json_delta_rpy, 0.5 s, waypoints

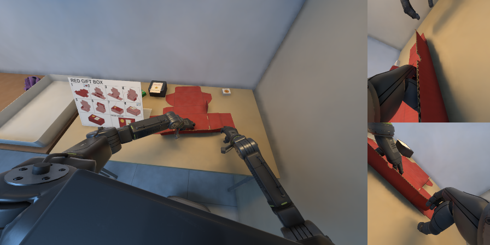R 511 -94 864, 24 9 -97, 90 36 25, 39, tips 13 13 104, 18 65 105, 3 65 105, -10 65 102, -23 68 92. L 538 127 793, 15 16 -98, -59 80 4, 81, tips 12 10 103, 15 -91 103, 0 -91 104, -11 -90 102, -24 -88 86. Base. Head 16 54. Camera 117 21 1474, 56 16 -81, 28 -96 0

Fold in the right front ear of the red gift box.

{"right": {"position": {"x": -3.0, "y": -18.2, "z": -5.6}, "rotation": {"roll": 0.8, "pitch": -1.3, "yaw": -0.4}, "thumb": {"thumb_x": 0.2, "thumb_y": 0.2, "thumb_z": 0.0}, "index": {"index_x": 0.0, "index_y": 0.1, "index_z": 0.0}, "middle": {"middle_x": 0.1, "middle_y": 0.7, "middle_z": 0.0}, "little": {"little_x": 0.2, "little_y": -0.6, "little_z": -0.1}}, "left": {"position": {"x": -3.0, "y": 1.5, "z": -16.8}, "rotation": {"roll": 1.5, "pitch": 2.0, "yaw": -0.1}, "thumb": {"thumb_x": 1.7, "thumb_y": 0.9, "thumb_z": 0.0}, "index": {"index_x": 3.4, "index_y": 3.1, "index_z": 1.3}, "middle": {"middle_x": 5.8, "middle_y": 2.4, "middle_z": 2.8}, "ring": {"ring_x": 0.3, "ring_y": -0.1, "ring_z": 0.0}}}
